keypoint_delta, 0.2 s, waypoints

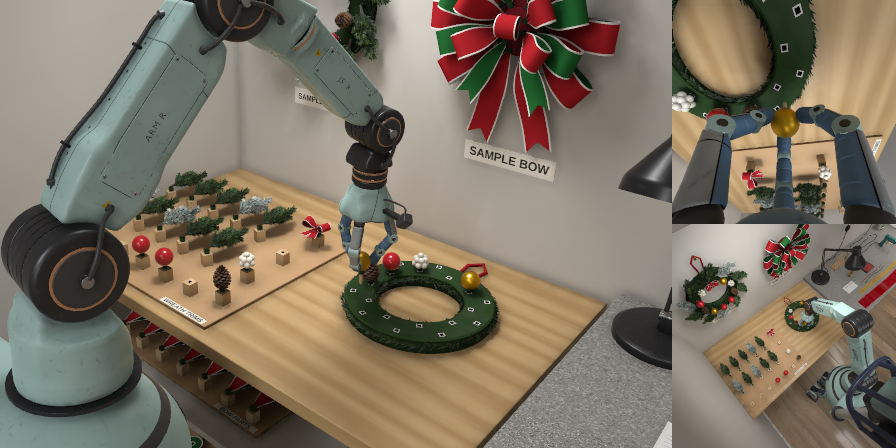R 64 574 1055, -3 100 5, -98 -2 -19, 27, tips 0 -21 146, 20 12 146, -18 11 145. Base. Camera 690, 1 43 90, 100 -3 0

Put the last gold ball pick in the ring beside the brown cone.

R507519500488499497516501502t500528484i467479476m532481476 B500500500
